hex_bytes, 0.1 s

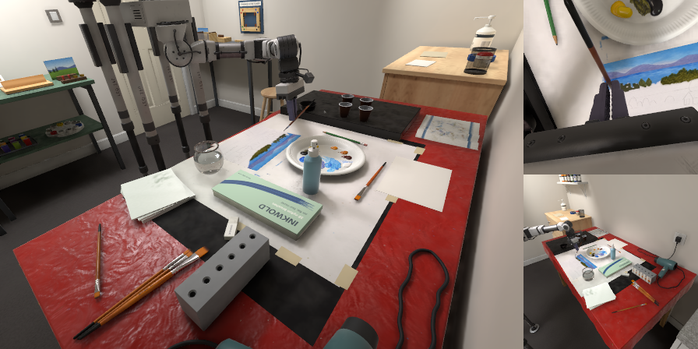R 97 340 857, 11 99 -10, -58 -2 -81, 5. Base. Camera 417, -2 56 83, 100 4 0

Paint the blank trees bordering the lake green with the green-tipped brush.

82B803836800800800FFF800800800
